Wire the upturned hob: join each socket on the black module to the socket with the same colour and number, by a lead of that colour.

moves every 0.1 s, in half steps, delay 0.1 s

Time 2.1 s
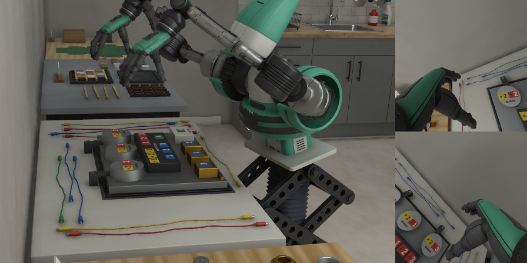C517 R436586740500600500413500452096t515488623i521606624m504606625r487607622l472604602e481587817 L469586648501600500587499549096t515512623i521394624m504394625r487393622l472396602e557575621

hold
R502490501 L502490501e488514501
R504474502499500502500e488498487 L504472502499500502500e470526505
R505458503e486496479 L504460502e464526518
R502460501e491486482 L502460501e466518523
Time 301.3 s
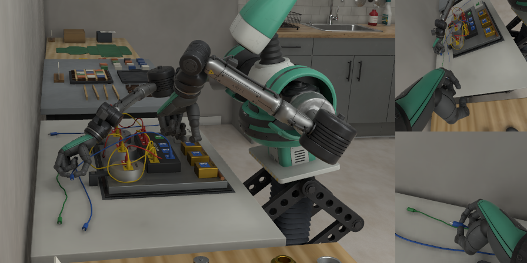C517 R422654647509589455402500479000t517535606i519557608m506544564r490541557l479540552e476604752 L502606571519597487553479418012t517472606i517434608m506457574r490459566l479461560e576592555

R525388517528434512500t501506497i501494497r499501499l500501499e495434509
R531398523529430514500t501507497r500502499l500501499e498448508
R540404527527428518500t501508496i501493496e503458513
R546408532523426521500t501509496i501492496e505462516
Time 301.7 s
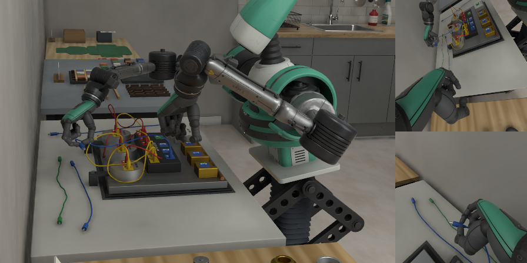C517 R428633652516597480425499434000t517535606i519556608m506545563r490543556l478542551e476592755 L502606571519597487553479418012t517472606i517434608m506457574r490459566l479461560e576592555

R556418540521426524500
R565426544518428527500i502491495
R571436550512428529500
R576446554510428530500
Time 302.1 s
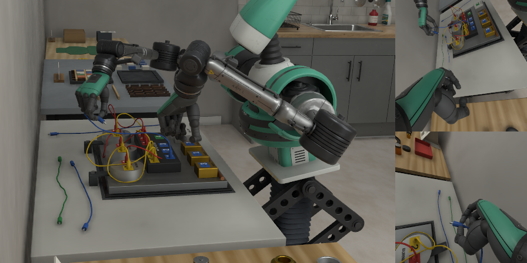C517 R441617662502600498469498405000t518535606i519557608m506545563r490543556l478542551e479587762 L502606571519597487553479418012t517472606i517434608m506457574r490459566l479461560e576592555

R580456559506428532500e526496556
R584464560502428532500e532500561
R587474562498428530500e538508566
R589482563494428530500e544514567
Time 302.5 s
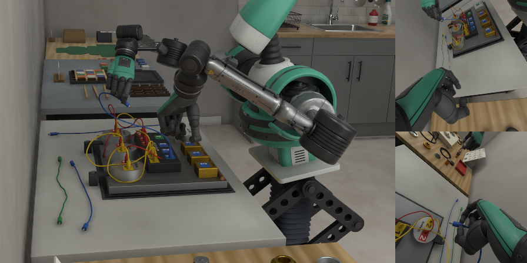C517 R457608675480598494522498402000t518535606i520556608m506545563r490543556l478542551e486587775 L502606571518597487553479418012t517472606i517434608m506457574r490459566l479461560e576592555

R589492563490428529500
R589500563486428527500
R589510563482428522500
R588518560478430520500
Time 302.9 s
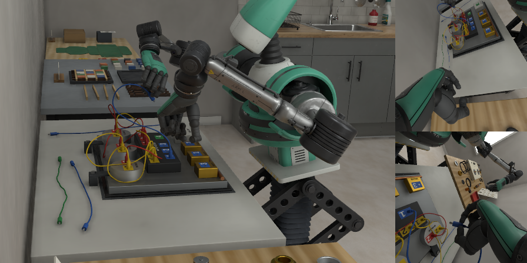C517 R476607687470590469568498427000t518535606i520556608m506545563r490543556l478542551e498592790 L502606571519597487553479418012t517472606i517434608m506457574r490459566l479461560e576592555

R587528558475430519500
R586538555474428516500
R581550548472428511500
R577564539472428506500
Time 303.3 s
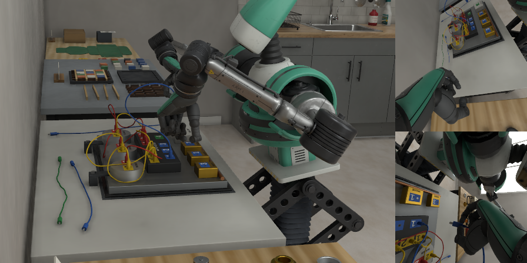C517 R495614697484578439596498471000t518535606i520556608m506545563r490543556l478542551e515594802 L502606571518597487553479418012t517472606i517434608m506457574r490459566l479461560e576592555

R567580527471430503500
R554590516473434500500
R538592504481452497500
R523584494490470497500
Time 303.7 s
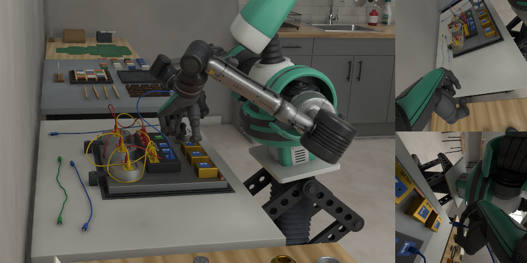C517 R508631700515563424599497517000t518535606i520556608m506545563r490543556l478542551e516597802 L502606571518597487553479418012t517472606i517434608m506457574r490459566l479461560e576592555

R513562491496486498500e479518489
R508540493
R502518496
Rt501506497i500494497
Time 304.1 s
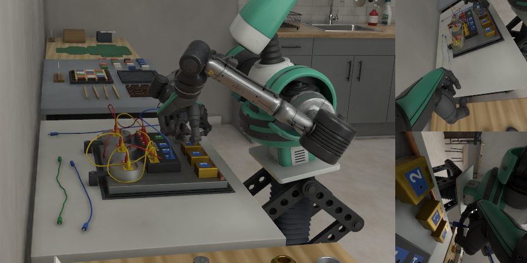C517 R510641699520562424597496523000t518535606i520556608m506545563r490543556l478542551e513600800 L502606571518597487553479418012t517472606i517434608m506457574r490459566l479461560e576592555

R500500500t501504498i500496498
Rl500500501
Rt500504498m500500501r500500501
hold
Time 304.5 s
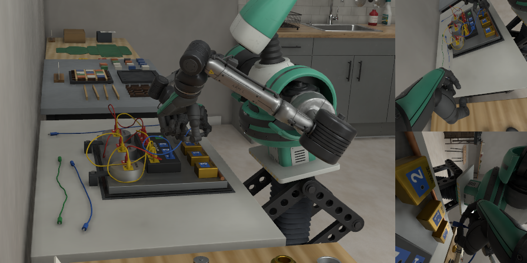C517 R510641699520562424597496523000t518535606i519557608m506545563r490543556l478542551e513600800 L502606571518597487553479418012t517472606i517434608m506457574r490459566l479461560e576592555

hold
hold
Ri500495497
R500500500t500505497m500500499r500500499
